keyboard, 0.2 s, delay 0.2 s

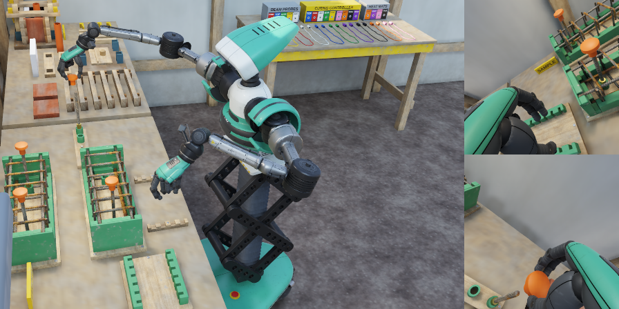R -614 978 2013, 0 100 0, -95 0 -31, 36, tips 15 20 124, 24 70 126, 6 71 125, -10 43 56, -22 42 51. L -132 1010 1288, 0 100 0, 88 0 47, 41, tips 15 -19 125, 24 -74 125, 6 -74 126, -9 -40 65, -21 -39 60. Base. Camera 1284, 4 55 83, 100 -7 0

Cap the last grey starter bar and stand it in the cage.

R> d3 f14 x14 L> x1
